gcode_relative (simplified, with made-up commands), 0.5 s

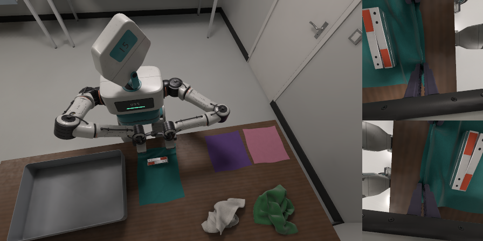R 314 2 818, 0 0 -100, 100 0 0, 6. L 317 157 817, 0 0 -100, -100 0 0, 7. Base. Camera 748 82 1888, -49 16 -86, 20 98 6

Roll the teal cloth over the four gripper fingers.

T1 G91 G1 X15.5 Y0.3 Z30.0 A0.0 B2.6 C0.0 S0.0
T2 G91 G1 X12.0 Y-0.9 Z30.3 A0.1 B2.5 C0.0 S6.9
